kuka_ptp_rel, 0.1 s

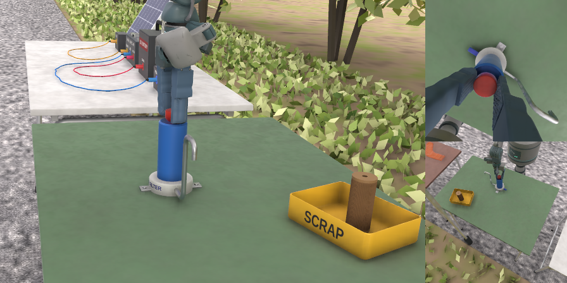R joints -12 38 106 0 36 165, 554 112 956, 0 0 -100, 46 -89 0, 31. Torso joints 264. Camera 477 -971 1250, 13 94 -30, 99 -12 6

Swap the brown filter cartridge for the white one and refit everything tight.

GRIP(20.7)
